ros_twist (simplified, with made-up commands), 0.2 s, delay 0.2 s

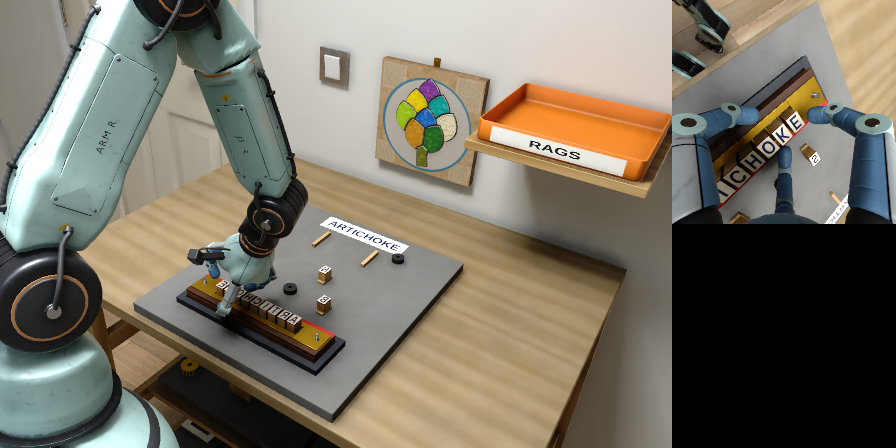R 297 -93 65, 20 44 -87, 97 6 25, 58, tips 0 -39 137, 32 18 138, -30 19 139. Base. Camera -491 -450 739, 83 18 -53, 23 -97 4

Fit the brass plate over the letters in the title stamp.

twist: {linear: {x: 0.000, y: 0.000, z: 0.047}, angular: {x: -0.15, y: 0.04, z: 0.01}}
gripper: {position: 0.064}
thumb: {thumb_x: 0.000, thumb_y: 0.003, thumb_z: 0.016}
index: {index_x: 0.000, index_y: 0.000, index_z: 0.000}
middle: {middle_x: -0.007, middle_y: 0.002, middle_z: -0.001}
cmd_vel: {linear: {x: 0.000, y: 0.000}, angular: {z: 0.00}}
